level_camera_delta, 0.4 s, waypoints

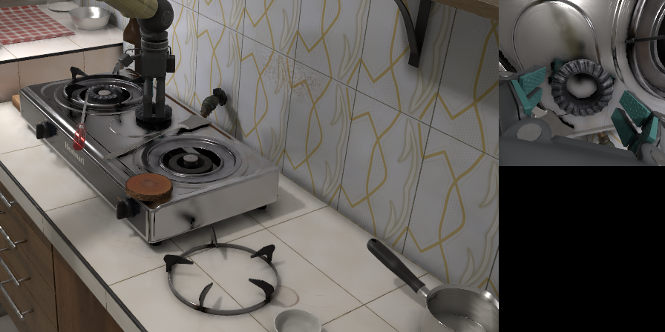R -182 699 1570, 0 100 0, -10 0 99, 107. Camera 836, 4 48 88, 100 -8 0

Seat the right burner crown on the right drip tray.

R500509500499499500500
